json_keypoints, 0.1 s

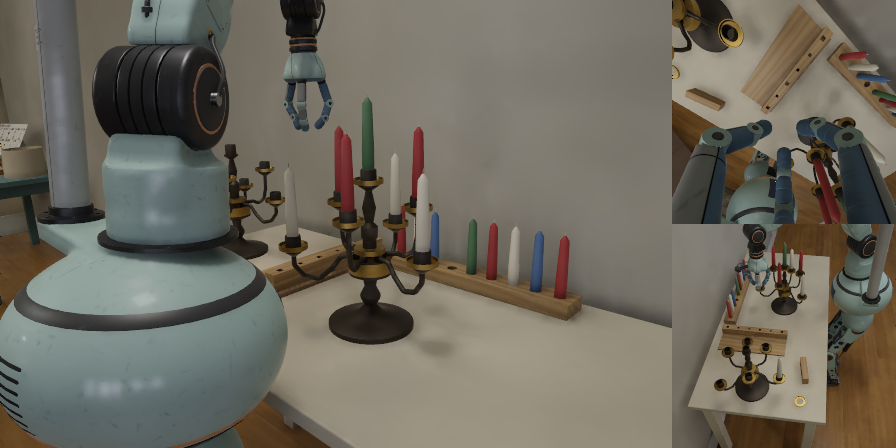R 456 290 1087, 0 -1 -100, 15 -99 1, 33, tips 0 -24 146, 22 12 146, -22 13 147. Base. Camera -298 -591 1172, 66 70 -26, 72 -69 -3
{"arm": {"points": [456.2, 291.1, 1207.4, 451.9, 316.6, 1087.2, 460.2, 264.0, 1087.5], "thumb": [0.0, -24.1, 146.1], "index": [21.6, 12.4, 146.1], "middle": [-21.5, 12.5, 146.9]}, "base": [0.0, 0.0, 0.000]}

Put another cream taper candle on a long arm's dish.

{"arm": {"points": [481.5, 240.9, 1199.4, 476.2, 266.1, 1079.2, 486.7, 214.0, 1079.5], "thumb": [0.0, -23.6, 146.1], "index": [22.1, 12.5, 145.9], "middle": [-22.5, 12.5, 146.5]}, "base": [0.0, 0.2, 0.000]}
